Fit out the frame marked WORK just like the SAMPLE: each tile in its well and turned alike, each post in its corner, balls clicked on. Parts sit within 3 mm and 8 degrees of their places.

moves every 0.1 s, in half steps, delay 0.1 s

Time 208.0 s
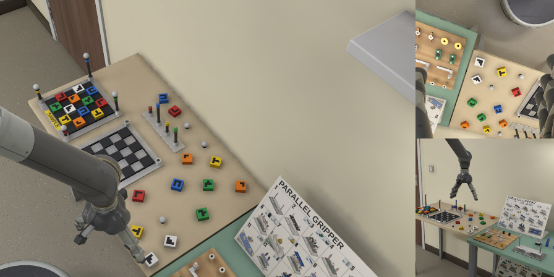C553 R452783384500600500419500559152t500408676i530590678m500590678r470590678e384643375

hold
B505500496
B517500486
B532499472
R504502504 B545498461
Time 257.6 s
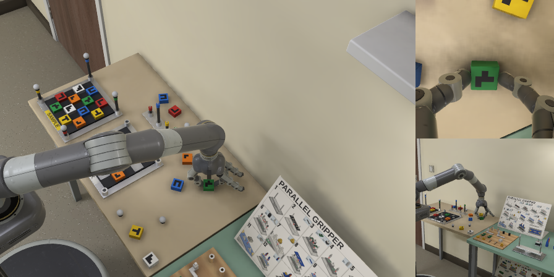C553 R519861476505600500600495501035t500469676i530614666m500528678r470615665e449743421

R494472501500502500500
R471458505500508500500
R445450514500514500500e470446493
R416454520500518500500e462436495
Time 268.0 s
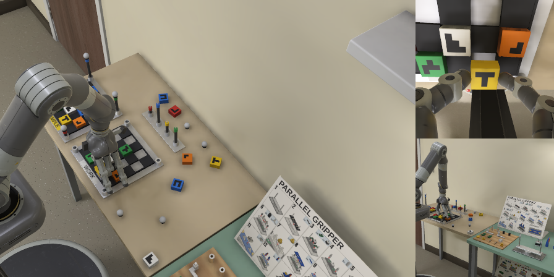C553 R422854484492599487560495420036t500469676i530614666m500528678r470614666e414704437

R502500499
hold
hold
R497502499500500496500
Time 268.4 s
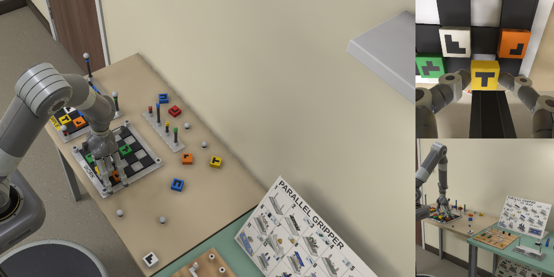C553 R422854484492599488560495420036t500469676i530614666m500528678r470614666e414705437

R497506499499500489500
R496512500498498483500
R496516500499498480500
R499516498500500487500e489500523
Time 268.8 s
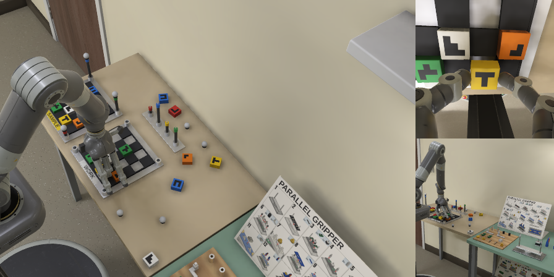C553 R422855484499599487560490421036t500469676i530614666m500528678r470614666e411703441

R502512499
hold
R500502500
R494502501501500502500
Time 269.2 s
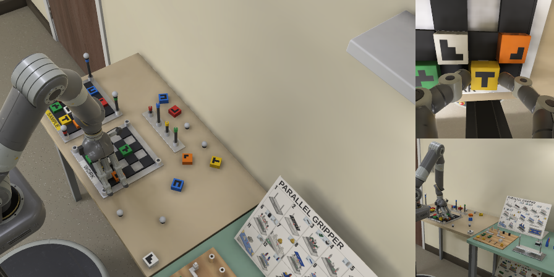C553 R422858484505599487559487421035t500469676i530614666m500528678r470614666e410704444

R491502500501500506500t500502500i500505496m500497500r500504497
R497504499500500513500t500501500i500502499m500499500r500502499
R504504500500500518500t500499500i500501500m500501500r500501500
R506504499500500513500t500497500m500502500r500499501
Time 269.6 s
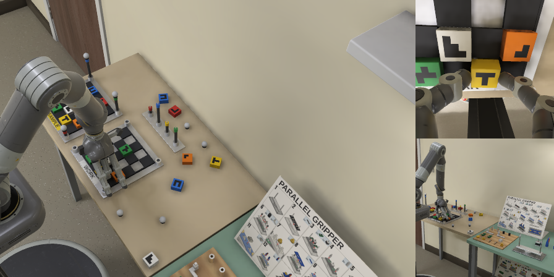C553 R421858484498599488560491421036t500470676i530615665m500529678r470616665e413705443

R503502501t500496500i500499501m500503500
Rt500495500m500504500
R500500500t500493500i500505496m500505499r500505496
Rt500493501i500508493m500504500r500507494
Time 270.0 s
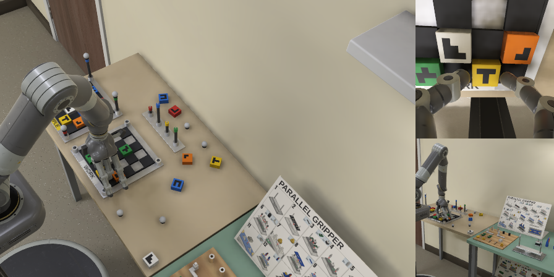C553 R422859484494599488560494421042t500467675i530614666m500532678r470614666e417707440

Rt500493501r500507494
R500498500i500506494r500506495
R500488500t500496500i500505496r500504496
R501472497500502500500t500499500r500503497
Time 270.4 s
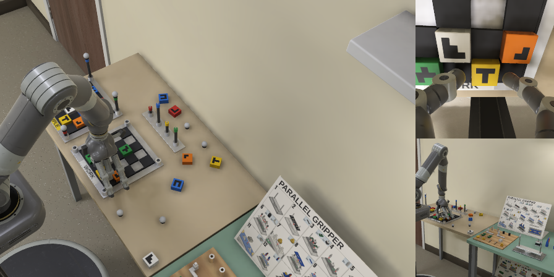C553 R422858484494599488560494420051t500461676i530621660m500535678r470622660e416707440

R510454484500510500500t500502500
R521444465502518499500t500503500
R539448436502530499500
R554458411501542497500e456470435
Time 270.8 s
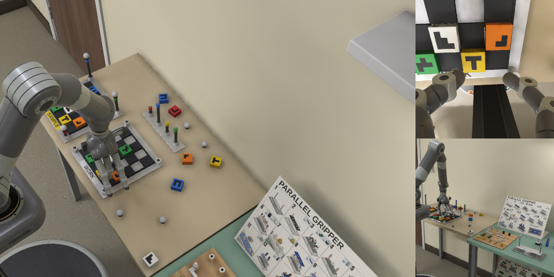C553 R425848479494599489552494415051t500461676i530625657m500535678r470624657e409701433

R561472398501550497500
R563480393501556497500
R564486394500558496500
R564490394500560496500
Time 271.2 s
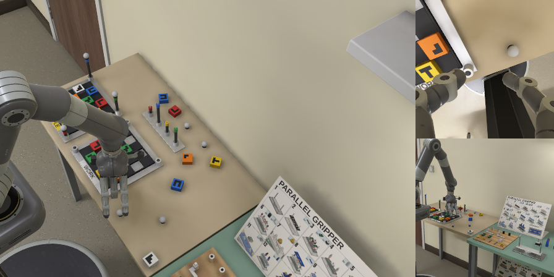C553 R438842457493600493515494401050t500462676i530625657m500535678r470625657e400695421

R563496393500560496500e497500463
R564498392499560494500e506504463
R563504393497560495500e514508466
R564508394497560495500e522514469
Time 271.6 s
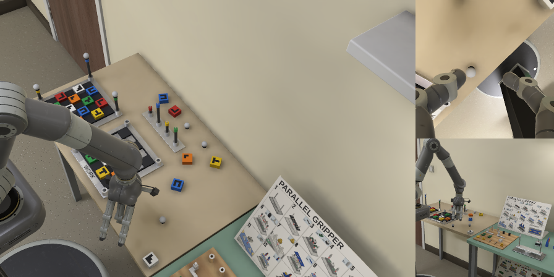C553 R453841433494600497469495405050t500462676i530625657m500535678r470625657e399695413

R564516394496556496500e530520470
R561522398496550496500e538524468
R554534411496542496500e544530467
R546542426496532497500e547532472
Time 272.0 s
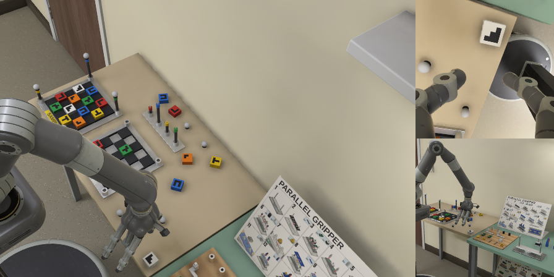C553 R465844413495600498436495423050t500462676i530625657m500535678r470625657e406699405

R527542455498520496500
R511534486498508496500
R500518500
R501504502497500499500
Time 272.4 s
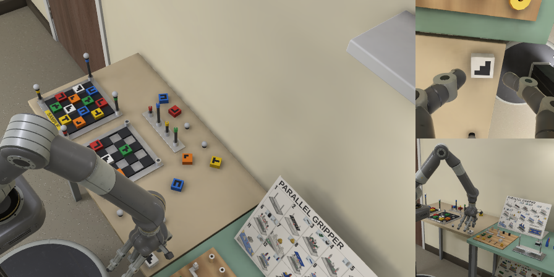C553 R471853402496600497424495435050t500462676i530625657m500535678r470625657e414705400

hold
hold
R498514501
R501526502
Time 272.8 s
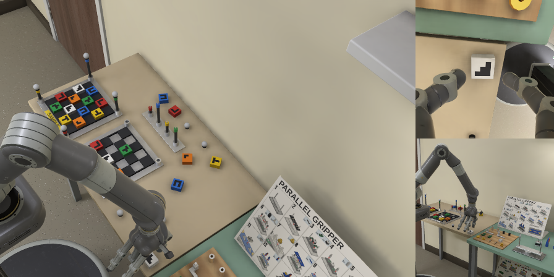C553 R471854402496600496424495436050t500462676i530625657m500535678r470625657e415705401

R501532502
R500530500t500505500m500495500
R500522500t500513500m500488500
R500514500t500506500m500496500
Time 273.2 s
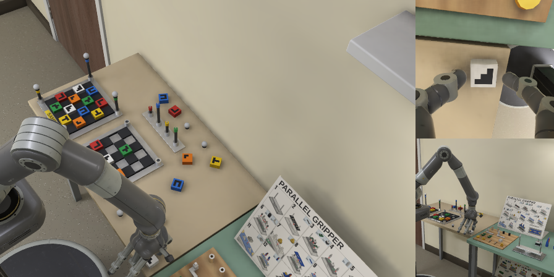C553 R471860402496600496424495436049t500463676i530625657m500535678r470625657e419709401

Rt500503499i500498501m500496499r500497503
Rt500502499i500497503m500496499r500495505
Rt500503499i500497503m500494499r500493505
Ri500494505m500495499r500496503
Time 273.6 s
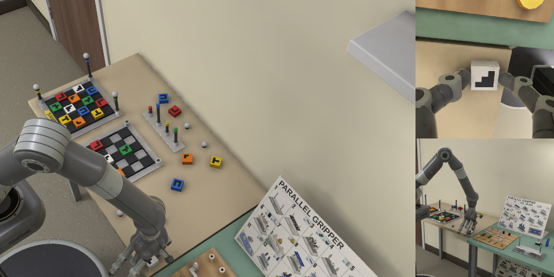C553 R471862402496600496424495436036t500469676i530623659m500528678r470622660e420710401

Ri500497502m500496499r500498502
Rr500498502
hold
R500498500i500505496r500499500
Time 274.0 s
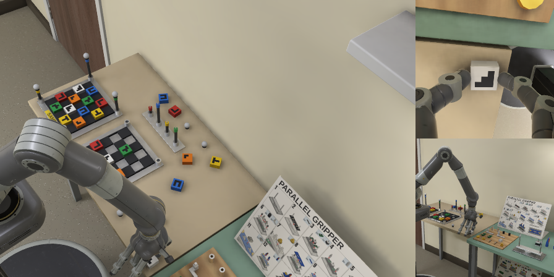C553 R471862402496600496424495436035t500469676i530614666m500528678r470618663e420710401

R499486503502498499500r500499500
R497470508502492499500
R488458530500478500500e468474507
R479454560498464501500
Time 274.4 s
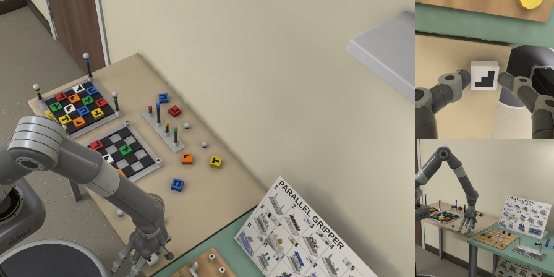C553 R471857404497600497427496432035t500469676i530617664m500528678r470616664e418708401

R470460587500448500500
R463468606501436502500
R462476611501428502500e476480532
R462482611500422500500e481486530
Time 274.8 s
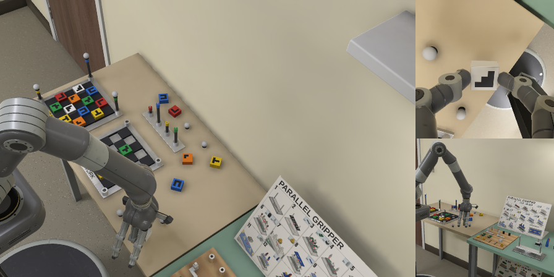C553 R464849424499600495461495408035t500469676i530617664m500528678r470616664e410701408

R462486608500422500500e487490527
R464488603501422502500
R465492600501422502500
R466494597501422502500
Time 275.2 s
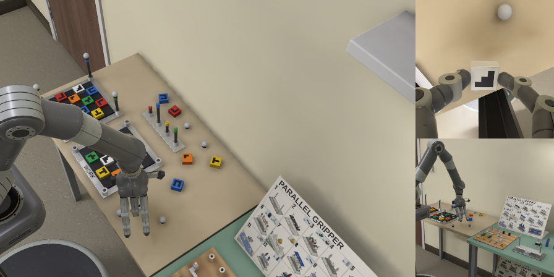C553 R456846447502600495521495402035t500469676i530617664m500528678r470616664e407698414

R466494597501422502500
R467496595501424502500e515508517
R467498595503424501500e521512516
R468498597503422501500e526514521
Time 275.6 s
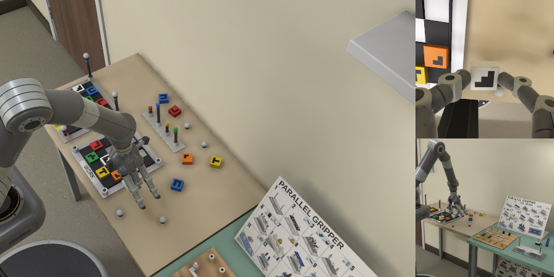C553 R448845468504600496573495431035t500469676i530617664m500528678r470616664e408699420

R466498597500422500500e529518526
R464502598500422500500
R464502603501422502500
R464504607501424502500
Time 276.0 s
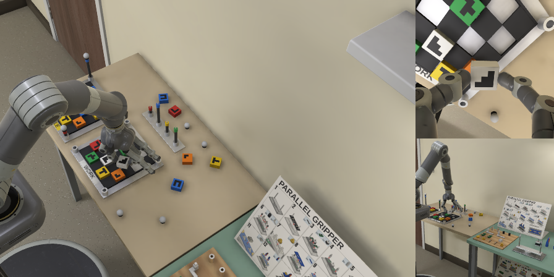C553 R441845490505600499599495485035t500469676i530617664m500528678r470616664e414703426

R464506612502426499500
R462508613502428499500e539542556
R462512606500436500500e538546559
R468518592500448500500
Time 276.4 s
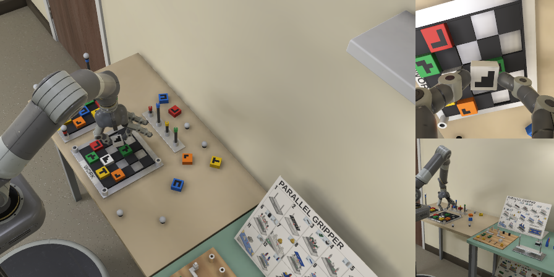C553 R432846514505600501591495540035t500469676i530617664m500528678r470616664e422711438

R478524563503468501500
R489526532503484501500
R498522510502494499500
R499518503
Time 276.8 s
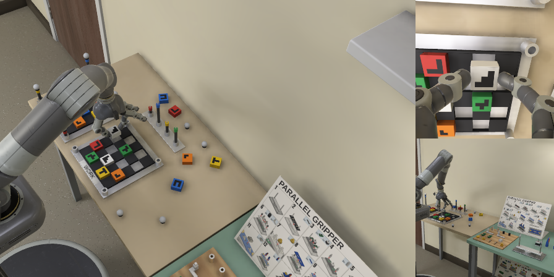C553 R428852526504600502580496560035t500469676i530617664m500528678r470616664e427719448

hold
R499502498
hold
hold
